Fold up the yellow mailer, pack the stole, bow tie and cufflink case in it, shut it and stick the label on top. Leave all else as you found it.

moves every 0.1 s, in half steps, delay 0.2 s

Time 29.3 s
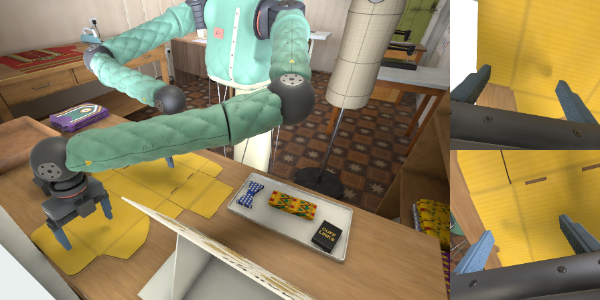C536 R463624410502600503447503416089e375562499 L418625338498600496553504585089e540553379

R489496482500500500470 L509494518500500500471
R483504477 L507500518
R479510473500500500485 L505500514500500500487
R479522471 L502500508
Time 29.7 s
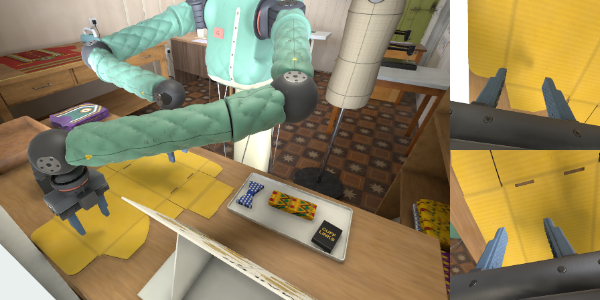C536 R462621406500600500447500415043e375560498 L420622340500600500553500585043e541553378

R481532471 L502500504
R485532479
R491526486
R496514494
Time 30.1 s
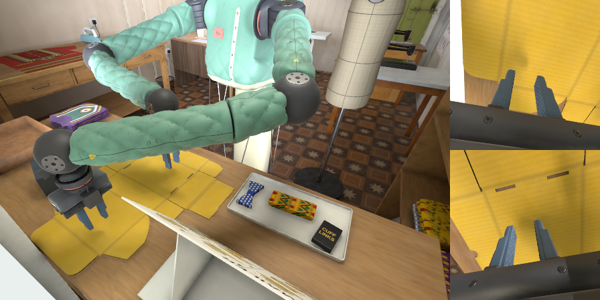C536 R457626400500600500447500416028e377562497 L421623342500600500553500585030e542553378

L500496504498500500497
L500496504498500500497
hold
hold
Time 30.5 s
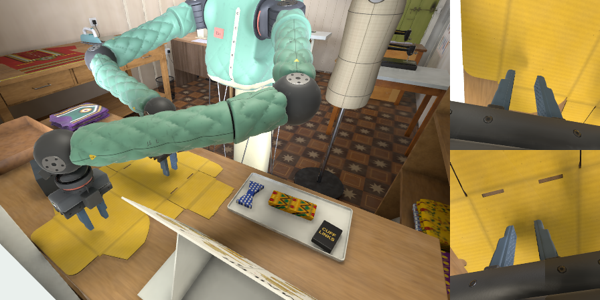C536 R456630398500600500447500416028e378563497 L421623342500600499553500585030e543553378

hold
hold
R517492525498500502519 L492500490502500500513
R532488549496500502540e494500506 L483506477504500498532
R543486564494500502540 L477510469504500498500
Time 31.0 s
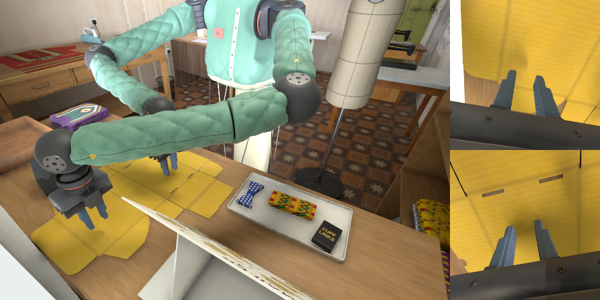C536 R456630398500600500446500416028e378564497 L421623342500600499553501585027e543553378

R543488566494500502540 L475512467504500498535
R539492560496500502540 L476516465504500498500
R530498549498500502530 L478516465504500498520
R524508539 L483518473
